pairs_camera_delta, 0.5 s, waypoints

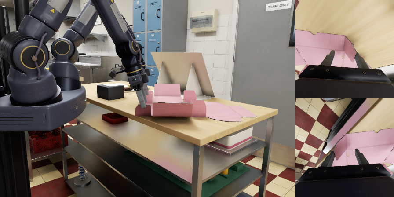R -17 16 909, 28 93 24, 5 -26 96, 65. L -7 -34 1151, 28 95 13, 4 -14 99, 65. Base. Camera 1103, 1 -98 -20

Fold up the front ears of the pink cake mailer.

R: position x=+2 y=-15 z=+45 rotation rx=+8.8 ry=+0.0 rz=-0.4 grip=-1 | L: position x=-2 y=+5 z=-47 rotation rx=-8.7 ry=-0.2 rz=+0.1 grip=-1 | base forward=+0 left=+0 turn_left=+0.0
